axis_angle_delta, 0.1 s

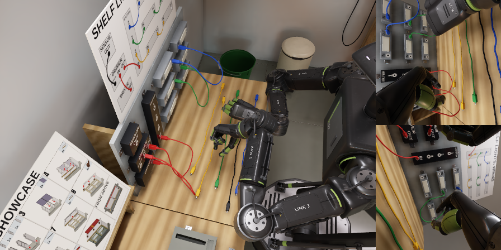R 468 -110 112, 61 -59 -53, 77 29 57, 10, tips 15 29 125, 15 64 126, 6 44 74, -10 40 66, -22 39 60. L 457 116 157, 32 49 -81, -71 69 13, 10, tips 15 -29 124, 15 -64 125, 6 -44 75, -10 -40 66, -22 -39 59. Base. Camera 365 675 1066, 20 -56 -80, -96 -28 -5

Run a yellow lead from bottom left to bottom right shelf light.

right position: -0.8 -1.2 -0.2; rotation: -0.10 0.42 -0.90 6.1; gripper: 1.0; thumb: 0.1 -0.1 0.0; index: 0.0 0.0 0.0; middle: 0.0 0.0 0.0; ring: 0.0 0.0 0.0; little: 0.0 0.0 0.0
left position: -1.1 1.1 -1.0; rotation: 0.18 -0.06 0.98 7.1; gripper: 1.0; thumb: 0.0 0.0 0.0; index: -0.1 0.0 0.0; middle: 0.0 0.0 -0.1; ring: 0.0 0.0 -0.1; little: 0.0 0.0 0.0
base: 0.0 0.0 0.0
